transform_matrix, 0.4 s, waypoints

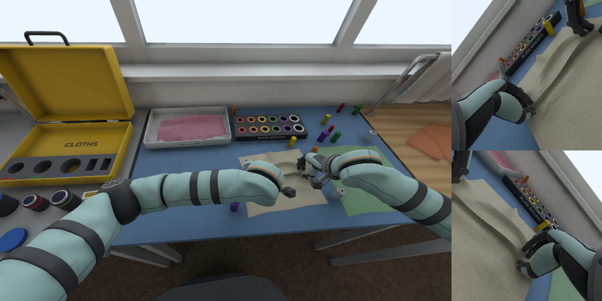R 450 -323 12, -1 0 -100, 100 0 -1, 17, tips 13 30 102, 18 62 105, 3 56 104. L 445 -135 12, 0 0 -100, -100 7 0, 0, tips 13 -35 103, 18 -47 104, 4 -47 104. Base. Head -8 38. Camera 207 -14 492, 60 -11 -79, -14 -99 3
right matrix: 0.000 1.000 -0.008 0.450 1.000 0.000 0.001 -0.323 0.001 -0.008 -1.000 0.012; gripper: 0.017; thumb: 0.013 0.030 0.102; index: 0.018 0.062 0.105; middle: 0.003 0.056 0.104
left matrix: -0.075 -0.997 0.003 0.445 -0.997 0.075 -0.001 -0.135 0.001 -0.003 -1.000 0.012; gripper: 0.000; thumb: 0.013 -0.035 0.103; index: 0.018 -0.047 0.104; middle: 0.004 -0.047 0.104
base: 0.000 0.000 0.000
head: -0.141 0.663

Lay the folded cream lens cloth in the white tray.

right matrix: -0.001 1.000 -0.018 0.448 1.000 0.001 0.000 -0.323 0.000 -0.018 -1.000 0.010; gripper: 0.015; thumb: 0.013 0.029 0.103; index: 0.017 0.057 0.105; middle: 0.003 0.055 0.105
left thumb: 0.013 -0.039 0.102; index: 0.018 -0.044 0.103; middle: 0.004 -0.048 0.104
head: -0.143 0.664
